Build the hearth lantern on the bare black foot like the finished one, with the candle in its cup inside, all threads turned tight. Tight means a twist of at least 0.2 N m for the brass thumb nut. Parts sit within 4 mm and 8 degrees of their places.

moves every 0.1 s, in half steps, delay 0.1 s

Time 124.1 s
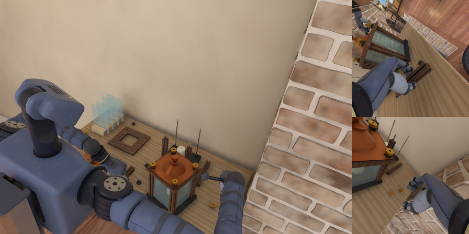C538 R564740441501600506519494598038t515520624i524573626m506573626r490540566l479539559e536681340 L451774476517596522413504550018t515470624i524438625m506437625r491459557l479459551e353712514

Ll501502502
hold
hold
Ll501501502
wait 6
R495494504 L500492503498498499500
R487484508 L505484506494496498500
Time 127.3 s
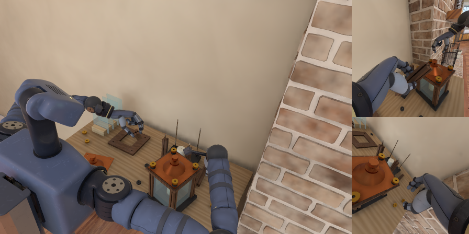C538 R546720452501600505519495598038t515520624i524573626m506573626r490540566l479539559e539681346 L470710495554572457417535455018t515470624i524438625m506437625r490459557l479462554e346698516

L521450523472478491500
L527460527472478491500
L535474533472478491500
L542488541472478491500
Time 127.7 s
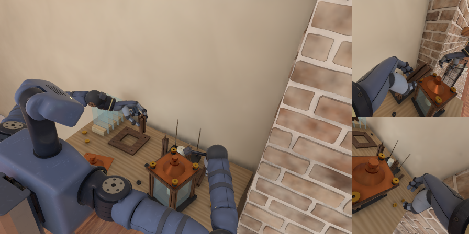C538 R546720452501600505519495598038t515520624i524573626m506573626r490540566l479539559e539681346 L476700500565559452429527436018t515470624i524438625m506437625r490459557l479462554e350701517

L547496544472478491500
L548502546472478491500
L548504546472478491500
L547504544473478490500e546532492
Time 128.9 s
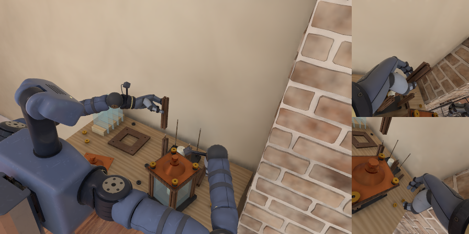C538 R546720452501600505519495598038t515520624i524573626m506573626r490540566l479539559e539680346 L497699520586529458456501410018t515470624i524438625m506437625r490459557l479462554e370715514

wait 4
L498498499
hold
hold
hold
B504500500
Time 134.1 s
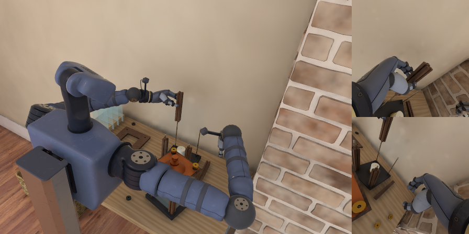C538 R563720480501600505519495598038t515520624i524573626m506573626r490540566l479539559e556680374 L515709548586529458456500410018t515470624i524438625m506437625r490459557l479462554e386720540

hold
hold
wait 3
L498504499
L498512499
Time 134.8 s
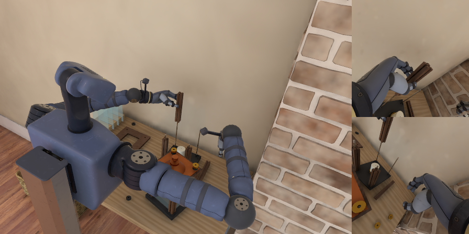C538 R563720480501600505519495598038t515520624i524573626m506573626r490540566l479539559e556680374 L515710548586529458456500410018t515470624i524438625m506437625r490459557l479462554e386720539

L497520500
L499530502
L500544500
L500556497
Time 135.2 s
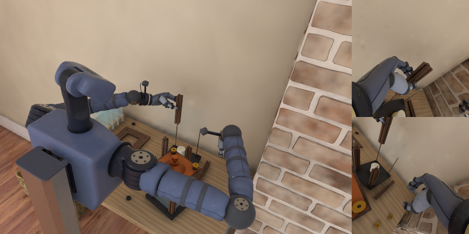C538 R563720480501600505519495598038t515520624i524573626m506573626r490540566l479539559e556680374 L514714549586529458456501410018t515470624i524438625m506437625r490459557l479462554e385722538

L498562499e492522487
L500564500
L499566502
L500566500
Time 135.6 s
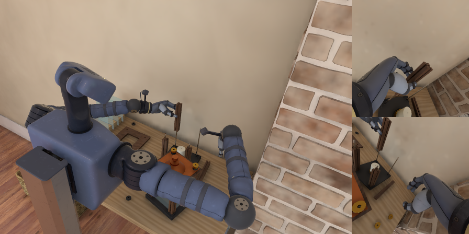C538 R563720480501600505519495598038t515520624i524573626m506573626r490540566l479539559e556680374 L514727548586529458456501410018t515470624i524438625m506437625r490459557l479462554e384727535

L498566499498500499500
L500564497
L501564498
L500564500
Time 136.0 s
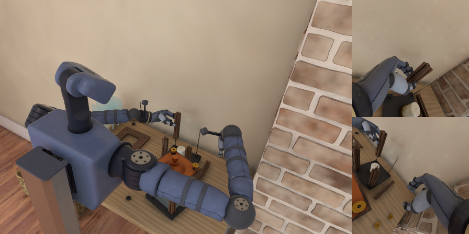C538 R563720480501600505519495598038t515520624i524573626m506573626r490540566l479539559e556680374 L514742548586528458456500410018t515470624i524438625m506437625r490459557l479462554e384733531

L500560500
L498554499
L498538499
L500524500
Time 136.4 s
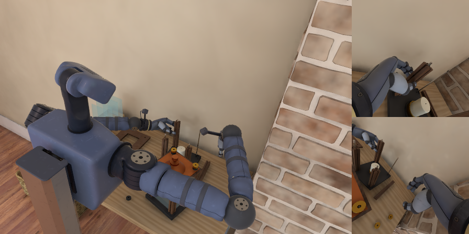C538 R563720480501600505519495598038t515520624i524573626m506573626r490540566l479539559e556680374 L514756548586528458456500410018t515470624i524438625m506437625r490459557l479462554e385736528

L500514500
L500508500
hold
hold
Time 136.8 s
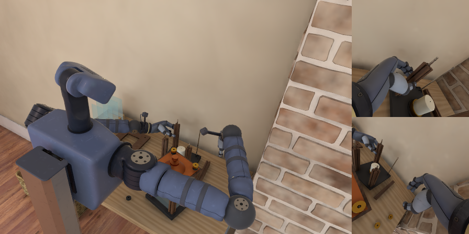C538 R563720480501600505519495598038t515520624i524573626m506573626r490540566l479539559e556680374 L515759548586528458456500410018t515470624i524438625m506437625r490459557l479462554e386737528

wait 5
Lt501484495i499508498m500508497l500501500
Lt500501500i500501500m500501500l500500501
Lt500502500i500499500m500499500l500499500
Lt500502500i500497500m500497500l500499500
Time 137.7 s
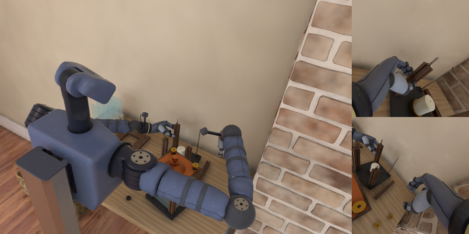C538 R563720480501600505519495598038t515520624i524573626m506573626r490540566l479539559e556680374 L515759548586528458456500410020t515472624i524437626m506436626r490459557l479462554e386737528

L498500499t500503500i500496500m500496500
Lt500507500i500492500m500492500r500500502l501500502
Li500492500m500493500l501501502
Lr500501506l501500502
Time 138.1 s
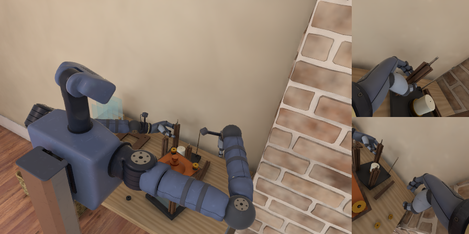C538 R563720480501600505519495598038t515520624i524573626m506573626r490540566l479539559e556680374 L514759548586528458456500410031t515477624i524431626m506430626r490459558l478461555e385737528

Lr500501504l501500502
hold
R500502500500498500500 L496500502r500500502l500500502
R499508502501494498500 L492500504r500500502
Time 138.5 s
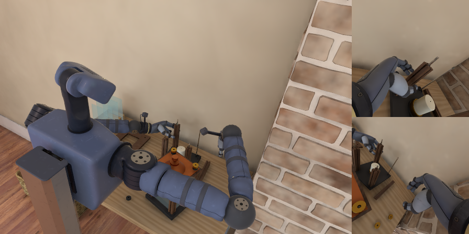C538 R563720480501600505519495598038t515520624i524573626m506573626r490540566l479539559e556680374 L514759548586528458456500410038t515480624i524427626m506427626r490460562l479462557e385736528

R494518505502488497500 L484498508r500500502
R491528508501480496500 L472496511502500501500t500499500r500500502l501500501
R489538512502474494500 L460484513504502505500r500500502
R488546513503470492500 L456470510508504509500l500499501
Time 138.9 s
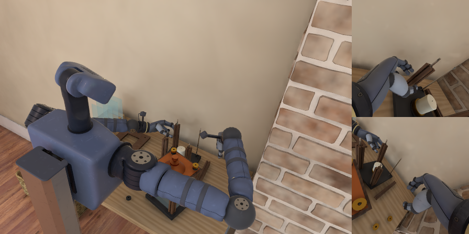C538 R562724481503600506510494599038t515520624i524573626m506573626r490540566l479539559e556681374 L511759550586529458456500410038t515480624i524427626m506427626r490460564l479462558e382735529

R488548513505466494500 L456450505514506515500
R488550513505464494500 L458434496519508521500e455428541
R488550513503466492500 L457424491523510527500e457412545
R485552514503466492500 L456422490521510528500e462410541
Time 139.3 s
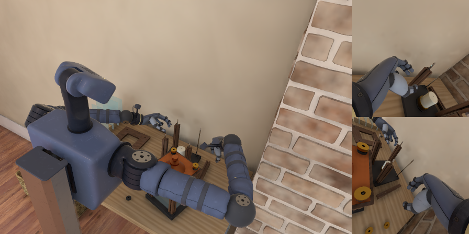C538 R559736484506599510481491598038t515520624i524573626m506573626r490540566l479539559e558682378 L500747551579545459452505413037t515479624i524427626m506427626r490460566l478461559e370720538

R487550515503466492500 L457422488523510527500e467410535
R488550513503466492500 L458420489523510527500
R488550513503464492500 L460420487523510527500
R488550513503464492500 L460420487521510528500
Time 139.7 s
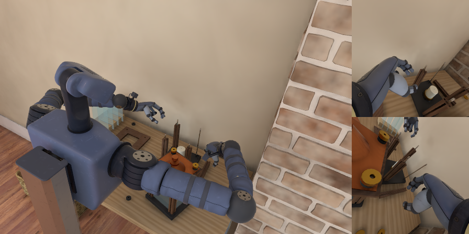C538 R557745487508599513460491591038t515520624i524573626m506573626r490540566l479539559e559685383 L491733549567564463445508417037t515479624i524427626m506427626r490460566l478461559e365706543

R488550513503466492500 L460422487523510529500
R488550513503466492500 L460420487524510528500
R488550513503464492500 L460422487523510527500
R487550515505464494500 L461422489523510527500e499430504
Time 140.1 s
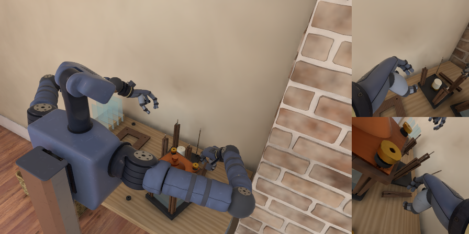C538 R554758491509598518434492575038t515520624i524573626m506573626r490540566l479539559e561691392 L480714546547584473437511423037t515479624i524427626m506427626r490460566l478461559e361686546

R487550515505466494500 L461422489523510527500e502432501
R488550513504466491500 L461422486521510528500e506434499
R489548512503468492500 L461422486521510528500e507436498
R490542513503470492500 L461424486523510527500e509438494
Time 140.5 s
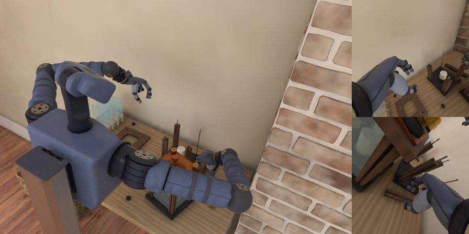C538 R551768494509597523418494557038t515520624i524573626m506573626r490540566l479539559e562695398 L472700544530594484431510429037t515479624i524427626m506427626r490460566l478461559e361675546

R493532510502476494500e500512530 L462428487521510525500
R494520505501486496500 L467436488519508524500
R498510503501492498500 L474450491514506518500
L482468494509504512500
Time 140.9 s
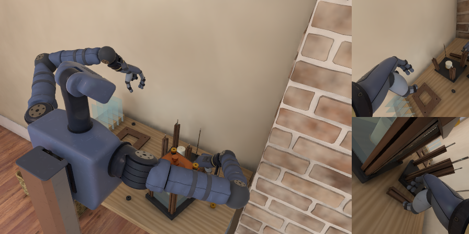C538 R550775496509596526409497542038t515520624i524573626m506573626r490540566l479539559e562699404 L463685542510599499424507435037t515479624i524427626m506427626r490460566l478461559e363662545

L490482497505502506500
hold
hold
hold
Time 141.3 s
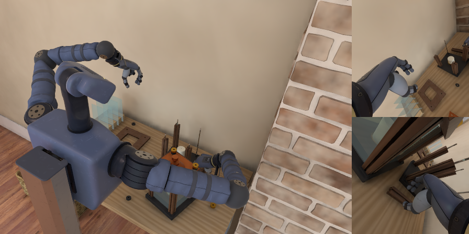C538 R549776496508596527408497540038t515520624i524573626m506573626r490540566l479539559e562699405 L460680541505600503423506437037t515479624i524427626m506427626r490460566l478461559e364659544

hold
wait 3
R500506500
R501514498
R501522498
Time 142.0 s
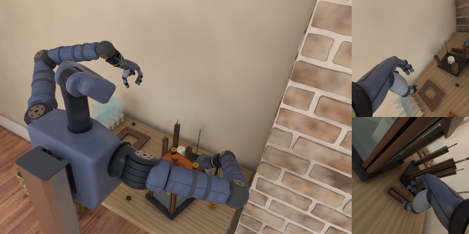C538 R550777496508596527409497540038t515520624i524573626m506573626r490540566l479539559e562700405 L460680542505600503423506437037t515479624i524427626m506427626r490460566l478461559e364659544

R500526500
R498528499
R498526499
R498522499
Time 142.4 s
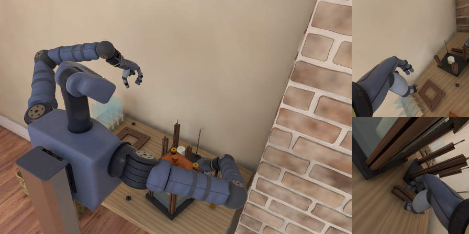C538 R549783496508596527409497540038t515520624i524573626m506573626r490540566l479539559e561703406 L460680542505600503423506437037t515479624i524427626m506427626r490460566l478461559e364659544

R500514500
R500508500
hold
hold
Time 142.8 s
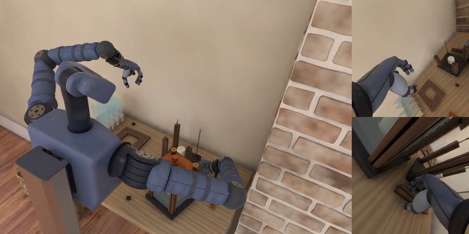C538 R550785496508596527409497540038t515520624i524573626m506573626r490540566l479539559e561704407 L460680542505600503423506437037t515479624i524427626m506427626r490460566l478461559e364659544

hold
Rt500505500i500494500m500494500
hold
Ri500494500m500494500
Rt499504500i500494500m500494500
Rt499504500i500494500m500494500
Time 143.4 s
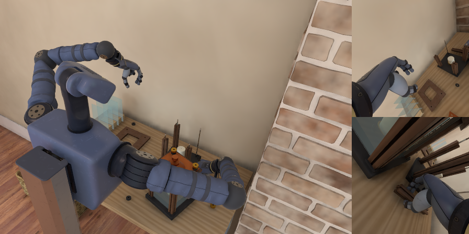C538 R549785496508596527409497540028t516525624i524568626m506568626r490540566l479539559e561704407 L460680542505600503423506437037t515479624i524427626m506427626r490460566l478461559e364659544

Ri500494500m500494500
Rt500499500i500494499m500498499
Rt501507499i499496499m500496498
Rt502520494i498492497m500492496r500501498l500501498
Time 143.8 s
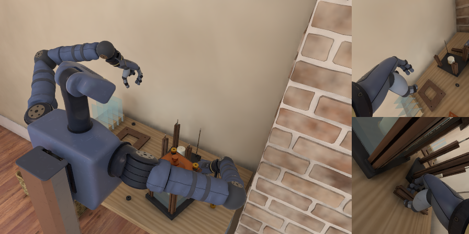C538 R549785496508596527409497540022t515526625i524562626m506563626r490540566l479539559e561704407 L460680542505600503423506437037t515479624i524427626m506427626r490460566l478461559e364659544

Rt504531488i498488495m499487494r500500497l501500497
R500494500t504532487i498486494m499486493l501501497
R500484500i498484494m499485493r500500497l501501497
R500468500t503530489m500484493r500500497
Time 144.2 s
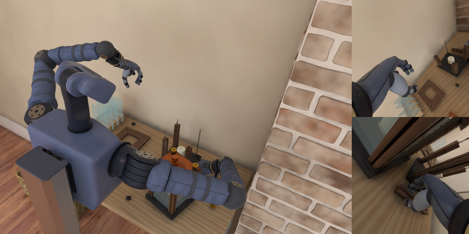C538 R549784496508596527409497540018t515529624i524562625m506562625r490540563l479539557e561703406 L460680542505600503423506437037t515479624i524427626m506427626r490460566l478461559e364659544

R500456500l500500498
R500456500t503530488r500500497l500500498
R500464500
R501478498r500501497l500501498
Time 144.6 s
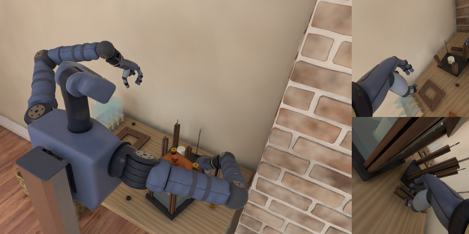C538 R549777496508596527409497540018t515529624i525561625m508562625r490540560l479540554e562700405 L460680541505600503423506437037t515479624i524427626m506427626r490460566l478461559e364659544

R501490498
hold
Rt504531488r500501499l500501498
hold
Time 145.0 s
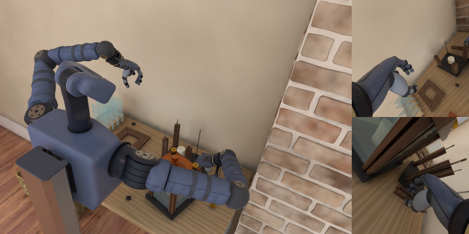C538 R550774496508596527409497540018t515529624i525561625m508562625r490541557l478541551e562699404 L460680542505600503423506437037t515479624i524427626m506427626r490460566l478461559e364659544

Rl501498502
Rl501498502
hold
Rl501498502
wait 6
R497492500498502503500
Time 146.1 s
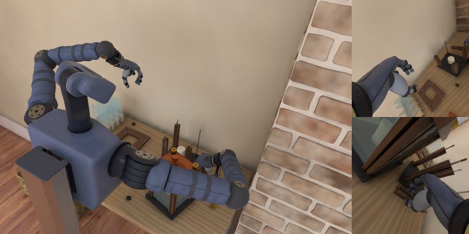C538 R550774496508596527409497540018t515529624i525561625m508562625r490542557l479538554e562699404 L460680542505600503423506437037t515479624i524427626m506427626r490460566l478461559e364659544

R497482500497506508500e503488500
R497464500496512512500
R496450499493516517500
R493438500491518523500
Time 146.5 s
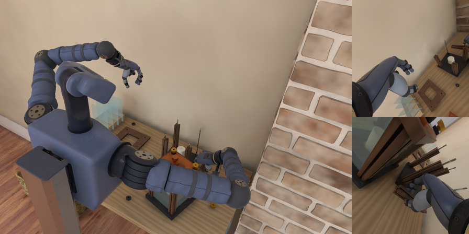C538 R549767496502597523413490548018t515529624i525561625m508562625r490542557l479538554e562696403 L460680542505600503423506437037t515479624i524427626m506427626r490460566l478461559e364659544

R493430500490520527500
R493426500490522527500
R493426500490524527500
R493428500490522527500
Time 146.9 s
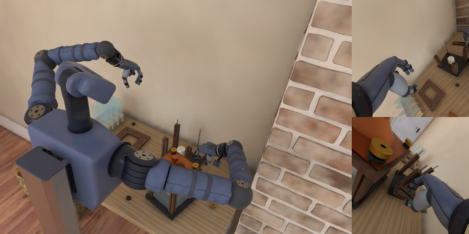C538 R547753495487598517423479561018t515529624i525561625m508562625r490542557l479538554e562694400 L460680542505600503423506437037t515479624i524427626m506427626r490460566l478461559e364659544

R494428498490522527500e501478486
R493430500490522527500e501478486
R493430500490522527500e499484484
R491430498489522529500e499482482
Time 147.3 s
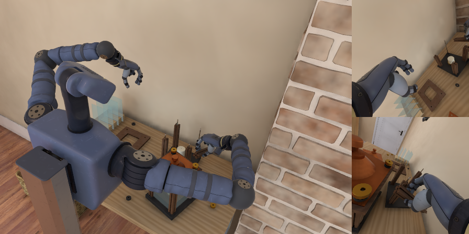C538 R544735495467594513442469576018t515529624i525561625m508562625r490542557l479538554e562689396 L460680542505600503423506437037t515479624i524427626m506427626r490460566l478461559e364659544

R491430498489522529500e497486480
R492430497490522527500e497490480
R492430497490522527500e497486480
R493430500490524527500
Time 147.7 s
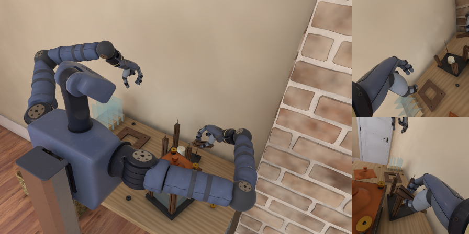C538 R542722495452587512461466585018t515529624i525561625m508562625r490542557l479538554e562686393 L460680542505600503423506437037t515479624i524427626m506427626r490460566l478461559e364659544

R491430498490522527500
R492430497490522527500
R491430498490522527500
R490436503490522527500
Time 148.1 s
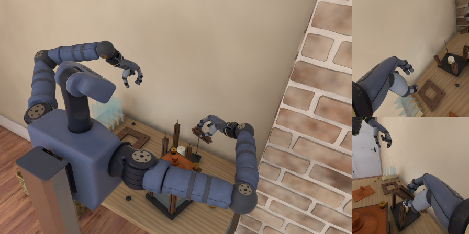C538 R539704494436575516486468594018t515529624i525561625m508562625r490542557l479538554e561683388 L460680542505600503423506437037t515479624i524427626m506427626r490460566l478461559e364659544

R493444510490522527500
R495458526490522527500
R493474542489522529500
R494490558489524529500
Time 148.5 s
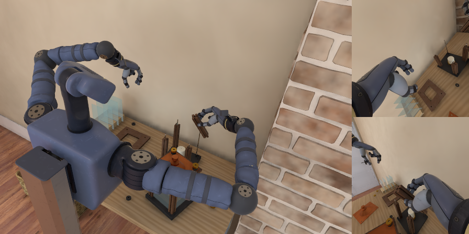C538 R537694500425562522508475596018t515529624i525561625m508562625r490542557l479538554e561682389 L460680541505600503423506437037t515479624i524427626m506427626r490460566l478461559e364659544

R497500568488524526500
R503502570488522526500e510498544
R511502566490522527500e508496543
R522504561490524527500e506500542
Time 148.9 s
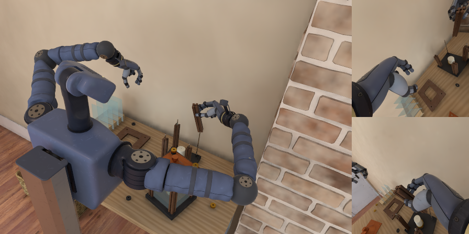C538 R538693513418550530526486596018t515529624i525561625m508562625r490542557l479538554e563682396 L460680542505600503423506437037t515479624i524427626m506427626r490460566l478461559e364659544

R530504560491524526500e505502541
R537506555492522524500
R536512549491520523500
R527520537491516518500e500520527
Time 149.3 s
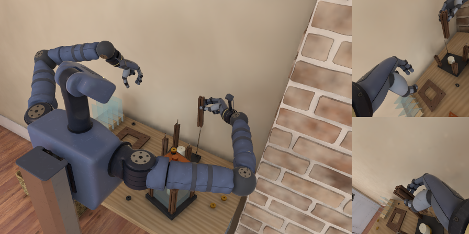C538 R545695526416536541543499590018t515529624i525561625m508562625r490542557l479538554e564683405 L460680542505600503423506437037t515479624i524427626m506427626r490460566l478461559e364659544

R518524526496512512500e500518517
R509526512498506506500e500514507
R503518502e499514502
hold
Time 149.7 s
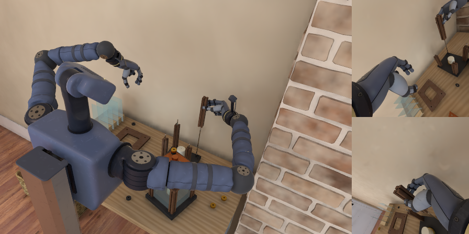C538 R548700531416530545549506587018t515529624i525561625m508562625r490542557l479538554e564687410 L460680542505600503423506437037t515479624i524427626m506427626r490460566l478461559e364659544

R500502500
hold
hold
hold
hold
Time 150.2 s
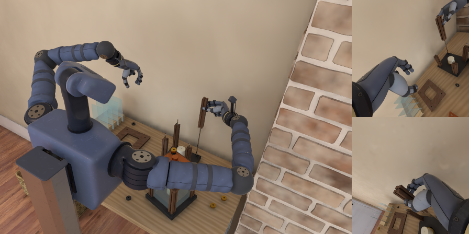C538 R548700531416530545549506587018t515529624i525561625m508562625r490542557l479538554e564687410 L460680542505600503423506437037t515479624i524427626m506427626r490460566l478461559e364659544

hold
R500500497
R501502498
R501506498
R500508500
R500510500
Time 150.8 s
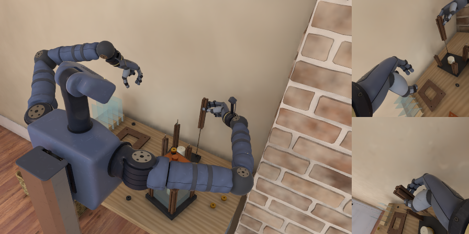C538 R548701531416530545549506587018t515529624i525561625m508562625r490542557l479538554e564688409 L460680542505600503423506437037t515479624i524427626m506427626r490460566l478461559e364659544

R500510500
R500510500
R500510500
R498508499e498514499
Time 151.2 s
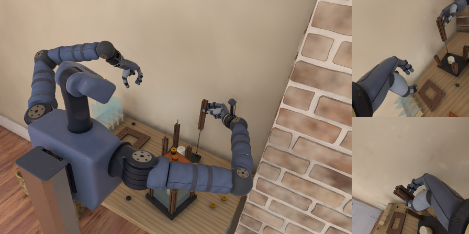C538 R548703531416530545549506587018t515529624i525561625m508562625r490542557l479538554e564689409 L460680542505600503423506437037t515479624i524427626m506427626r490460566l478461559e364659544

R498506499e498514499
hold
hold
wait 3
R500504500
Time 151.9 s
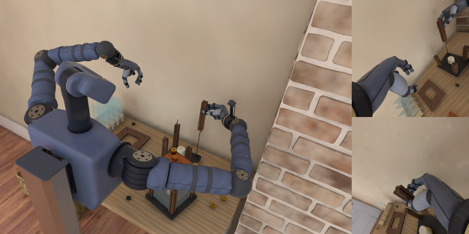C538 R548704531416531545549506587018t515529624i525561625m508562625r490542557l479538554e563691409 L460680542505600503423506437037t515479624i524427626m506427626r490460566l478461559e364659544

R500510500
R500520500
R500530500500502500500
R500544500
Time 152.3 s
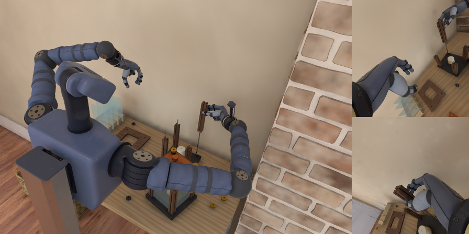C538 R548708531416531545549506587018t515529624i525561625m508562625r490542557l479538554e563693409 L460680542505600503423506437037t515479624i524427626m506427626r490460566l478461559e364659544

R498556499e493538500
R498564499
R500566500
R500564500e488546506
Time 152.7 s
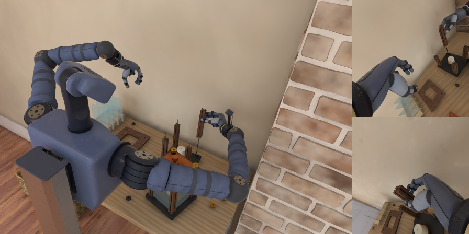C538 R548720531417531546550506587018t515529624i525561625m508562625r490542557l479538554e562701410 L460680541505600503423506437037t515479624i524427626m506427626r490460566l478461559e364659544

R498564499
R498566499499500502500
R500564500e482548507
R500564500e481548509
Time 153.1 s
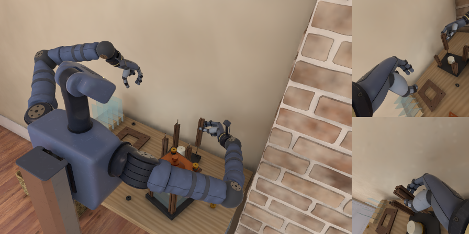C538 R548735531416530546550507587018t515529624i525561625m508562625r490542557l479538554e558711411 L460680542505600503423506437037t515479624i524427626m506427626r490460566l478461559e364659544

R500564500e480546507
R500560500e478544509
R498554499e481536509
R498536499
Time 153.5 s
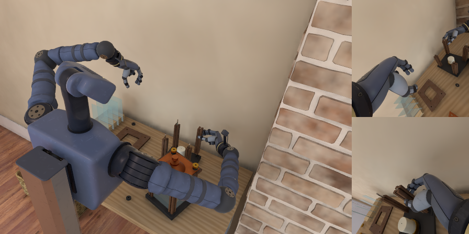C538 R548747531416530546550507587018t515529624i525561625m508562625r490542557l479538554e555719413 L460680542505600503423506437037t515479624i524427626m506427626r490460566l478461559e364659544

R498522499
R500514500
R500508500
R499504502
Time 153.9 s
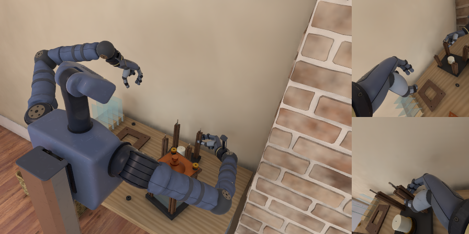C538 R548753531416530546550507587018t515529624i525561625m508562625r490542557l479538554e553723414 L460680542505600503423506437037t515479624i524427626m506427626r490460566l478461559e364659544

hold
hold
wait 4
Rt502516496i498492498m499492497 Lt500492500i499509500m500509500
Rt501500500i500499500m500499500 Lt500489500i499513500m500512500
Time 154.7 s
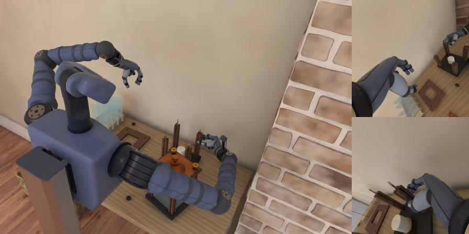C538 R548753531416530546550507587018t515529624i525561625m508562625r490542557l479538554e553723414 L460680541505600503423506437037t515479624i524427626m506427626r490460566l478461559e364659544

Rt500499500i500501500m500501500 Lt500489500i500513500m500512500
R498500499t500498500i500503500m500503500 Lt500497500i500507499
Rt500497500i500504500m500504500 Lt500497500
Rt500493500i500509500m500509500r500499502l500500501 Lt500497500i500501500
